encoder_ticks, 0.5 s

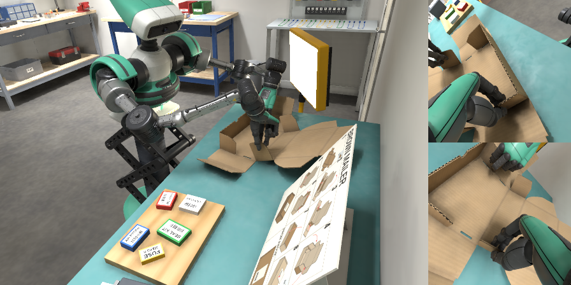R joints 86 26 -56 70 81 -87 -51, 624 -110 72, 14 -22 -97, 9 97 -21, 2, tips 15 35 125, 25 52 126, 6 53 126, -10 40 66, -21 39 59. L joints 73 35 -49 90 86 -96 -44, 519 120 38, -4 20 -98, 3 98 20, 0, tips 14 -39 124, 24 -49 125, 6 -51 123, -10 -43 56, -22 -42 51. Torso joints 187. Base. Camera 972 -897 616, -48 70 -53, 84 54 -5
3027,2349,1409,2847,2966,1058,1467,2,15,35,125,25,52,126,6,53,126,-10,40,66,-21,39,59,2877,2445,1493,3071,3028,955,1547,0,14,-39,124,24,-49,125,6,-51,123,-10,-43,56,-22,-42,51,187,0,0,2048

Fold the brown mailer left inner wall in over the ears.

3013,2370,1415,2890,2961,1074,1479,0,17,55,117,22,42,121,6,46,121,-10,40,62,-20,40,56,2866,2448,1486,3072,3020,962,1538,0,20,-81,97,17,-28,113,4,-35,113,-10,-44,56,-21,-42,51,187,0,0,2048
